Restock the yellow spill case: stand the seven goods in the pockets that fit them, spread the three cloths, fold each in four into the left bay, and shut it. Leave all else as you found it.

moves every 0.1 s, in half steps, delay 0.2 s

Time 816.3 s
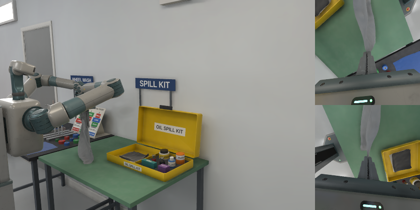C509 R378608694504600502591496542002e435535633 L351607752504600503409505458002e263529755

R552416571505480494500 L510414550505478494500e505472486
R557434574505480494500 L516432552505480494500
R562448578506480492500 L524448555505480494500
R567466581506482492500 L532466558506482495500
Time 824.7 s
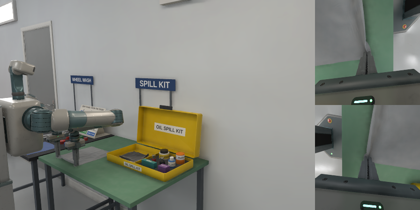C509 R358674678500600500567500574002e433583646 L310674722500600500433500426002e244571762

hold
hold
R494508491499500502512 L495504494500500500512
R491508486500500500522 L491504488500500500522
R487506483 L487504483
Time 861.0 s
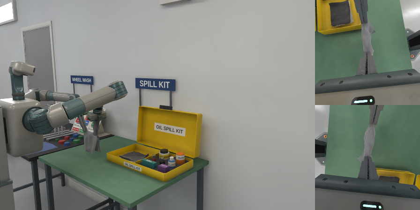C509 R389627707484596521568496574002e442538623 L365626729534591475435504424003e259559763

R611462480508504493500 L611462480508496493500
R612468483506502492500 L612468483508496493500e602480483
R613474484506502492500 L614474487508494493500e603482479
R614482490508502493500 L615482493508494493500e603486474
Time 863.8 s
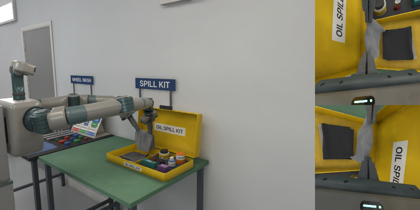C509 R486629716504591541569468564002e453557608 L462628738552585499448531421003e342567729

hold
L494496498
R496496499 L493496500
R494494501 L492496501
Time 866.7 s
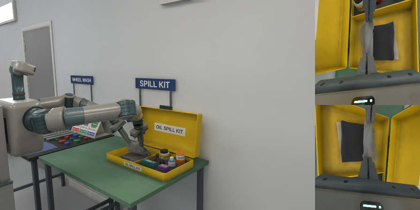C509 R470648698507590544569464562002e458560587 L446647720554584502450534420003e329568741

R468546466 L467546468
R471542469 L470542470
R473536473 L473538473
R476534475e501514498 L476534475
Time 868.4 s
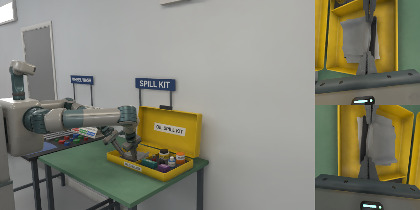C509 R459666686507590544569464563002e459567580 L435665708554584502450534420003e327577742

R516446522496500502500 L516446522499502502500
R520432527e497482520 L521432525498502503500e508458496
R523422529496498502500e495466526 L523424527496502502500e508456493
R521416528495498504500e494462525 L521418525496502502500
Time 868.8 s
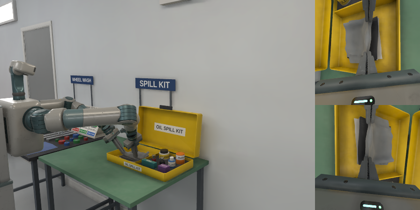C509 R461661688506590543569465563002e459565581 L436661710553584501449533420003e327574742

R521408525495498504500e493458527 L521410523495504504500
R515398521492498507500e492460524 L516398519494504505500
R511390516492498507500e491456526 L511390516492506507500
R500390507490496507500 L501390506491506508500
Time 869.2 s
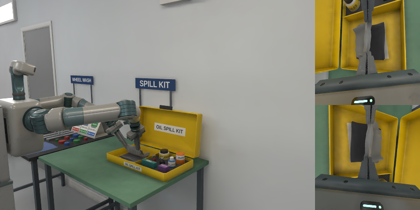C509 R465648692504591541570468564002e458559584 L441648714552585499448530420003e328567742

R486398495490496507500 L488398493490506507500
R465412474490496507500 L466412472490506507500
R444428451491496508500 L444428451490504507500e474458511
R423442433491496508500 L424442431492506507500e467456515
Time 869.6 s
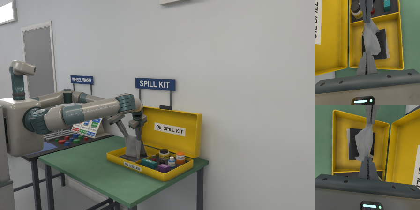C509 R466631694499593536570474567002e456551586 L442631716548588493444524421003e327559741

R412452420491496508500 L409454421492506507500e463460517
R406464416490496507500 L406466416492506507500e464466516
R407478417490498507500 L407478417491504508500e468474513
R417500424491498508500 L417502424491504508500e477488511
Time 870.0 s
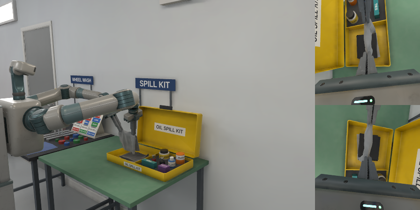C509 R456621685495595532569480569002e456545579 L432620706545589488441519422003e321551744

R428524432492498507500 L428524432492504507500
R441550439494498505500 L439550441494504505500
R445568442494498505500 L445568442
R448574446e506532475 L448576446495502504500
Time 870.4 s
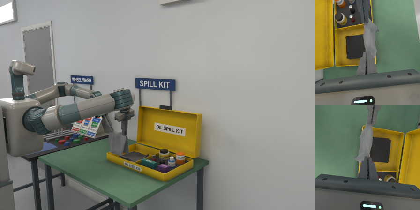C509 R442619673491596528569486571002e455544569 L418619694541590483439514422003e316547746

R448574446496498505500e505530476 L448574446495502504500
R447568444496498505500e503526480 L447568444495504504500
R445562442495498504500 L445562442496504505500
R447560441495498504500 L447562441496504505500
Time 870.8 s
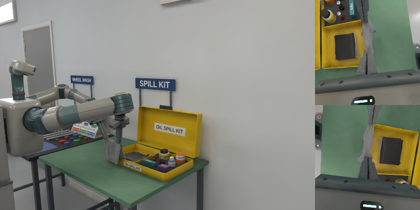C509 R434631664489596525569489572002e456549564 L410631685539590480437510423003e316552747

R447560444495498504500 L447562444496502505500e515534496
R449564445 L449566448495502504500e515542496
R451566449496498505500 L451566449e515546496
R452568450 L452568450496502502500e516550495
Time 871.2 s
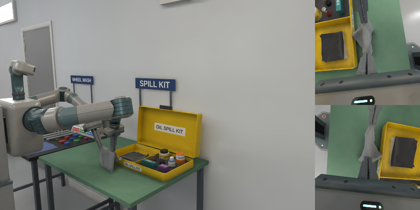C509 R425642654486596523568492573002e456553560 L401642676536591478436507424003e318558747

R454568451498500503500e503552482 L454570448e514558495
R454566451496500502500e504564478 L456568452498502503500
R456564452e503556482 L457564454498502503500
R460556456498498503500 L459556458498502503500
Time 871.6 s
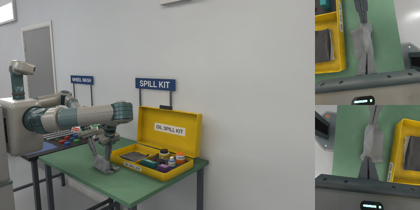C509 R418653646484596521568495573002e457559557 L394653667535591476435505424003e320565747

R463550463498498503500 L462550460496502502500
R466542465496498505500 L464544464496502502500
R468538466495498504500 L468540466496502502500
R473532470 L473532473498502503500
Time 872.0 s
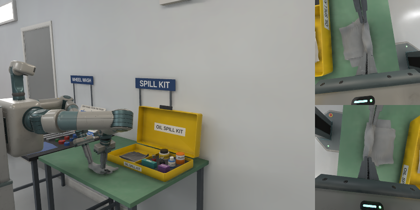C509 R411663639483596520567497574002e457567554 L387663660533591474434503425003e322575746

R478524479 L478524479
R485514487499500502500 L487514488499502502500
hold
hold
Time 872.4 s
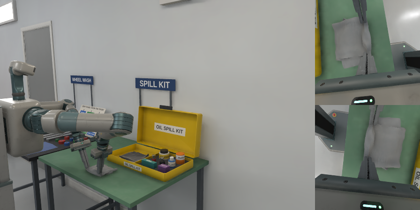C509 R407669634481597518567500574002e457571553 L383669656532591473433501425003e323581745

hold
hold
R498500499500500500516 L497500500500500500515
hold
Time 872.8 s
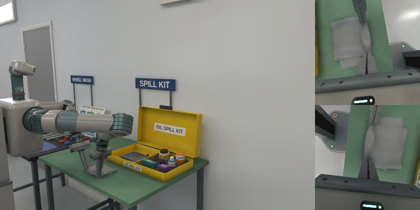C509 R406670633480596518567500574002e456572553 L382670655531591472433500426003e323582745

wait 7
R497500500 L500500500
hold
hold
hold
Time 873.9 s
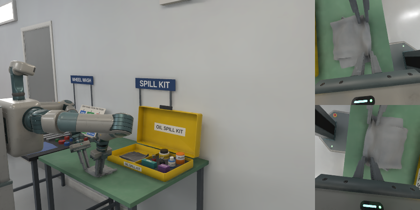C509 R406670633480596518567500574018e456572553 L383670655531591472433500426018e323582745

hold
R498490499 L494490501
R501478498 L492480504502500501500
R504460495 L486462509505500504500
R508446493500500500503e494468478 L483448513506502505503
R512444497502500501500e492468477 L488446516509512504500
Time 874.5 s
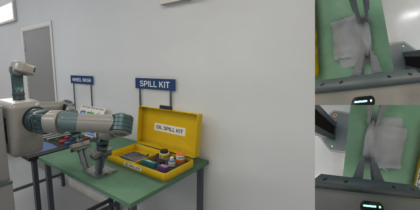C509 R407669633480596517567500574018e456571552 L382669655531591472433500426018e323581745

R514454501503498502504e492476477 L496454519512522504504
R516470509505498504500e495490476 L506468522515532503500
R517484515505498506504 L513482522516540502503
R519490519507498508500 L519488521517544500500
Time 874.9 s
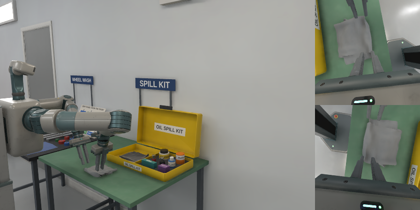C509 R409661633480596518567500574025e455567548 L381661658528593475429502429024e323571745

R517494517507498508504 L519492519517546500504
R517494517508498506500 L519492521517546500500
R515494516508498506504 L519492521518546499503e524464478
R517494517508498506500 L519492521517546497500e521468478
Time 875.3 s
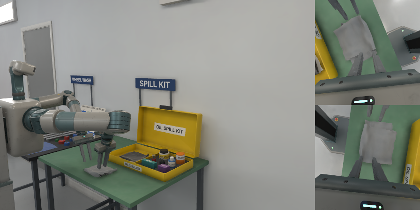C509 R412659635476595521566500575033e454567545 L384659661521595478415507448031e327563742

R517496517508500509504 L519492521517546497503
R517496517508500509500 L521492523517546500500
R517496517507498508500 L521492523517546500500
R516498519505498506500 L523496519517546500500
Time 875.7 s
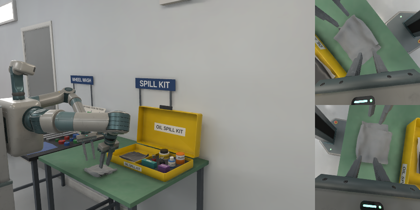C509 R415659638472593525565499576041e454567544 L387658665517597482404512474037e330557739

R515502521505498506500 L526502519514546501500
R512506524502498507500 L530510517513546502500
R511510526502498507503 L532516514512548504503
R510514527501498506500 L534520510512548504500
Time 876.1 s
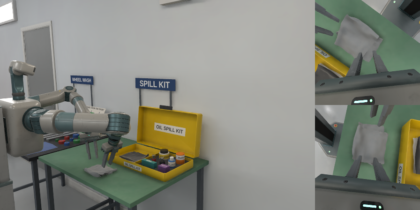C509 R418659641467590528564499576041e454568543 L392658668512598488401513501037e333555735

R510516527501498506500 L537522510511548506500
R509516529500498507500 L537522510511548506500e538522466
R509516529500498507500 L536522512511548506500e536520464
R509516529500498507500e509506542 L536522512512546504500
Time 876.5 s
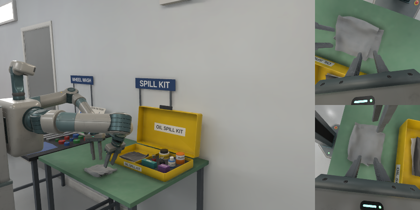C509 R420661645464589528563501577044e455570548 L398661670507599492405509528040e339558731

R508514526501498506500 L534520510510544503500
R508512523499498504500 L531518508509538504500
R504512518499498504500 L524516508508532503500
R503508512 L516510505506524502500
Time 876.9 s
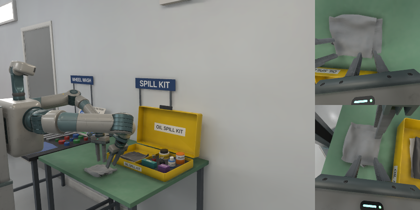C509 R422664650459587528562504578044e457571554 L404665672502600497415504553040e344561725

R501504508 L510506503504516501500
hold
hold
L499498502
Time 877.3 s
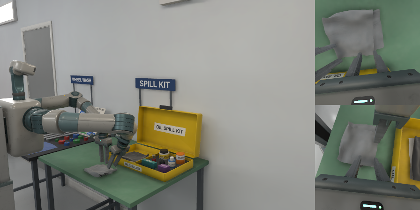C509 R424666652457586527561506579044e457572557 L408667673500600500425500566040e348564722

hold
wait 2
R497504500 L498506499
R497510500 L498512499
R497518500 L498520499
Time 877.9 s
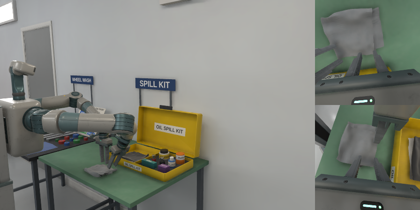C509 R424666653457586527561506579044e457572557 L408668673500600500426499567040e348564721

R498522499 L498522499
R498520499 L497520498
R497516500 L497516498
R497514500500498500497 L497514500
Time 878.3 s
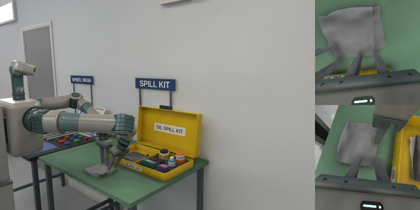C509 R424669653457586527561506579044e457573558 L409670673500600500425500567040e348566721

R496512499 L497512500500500500497
L497508500500500500509
hold
hold
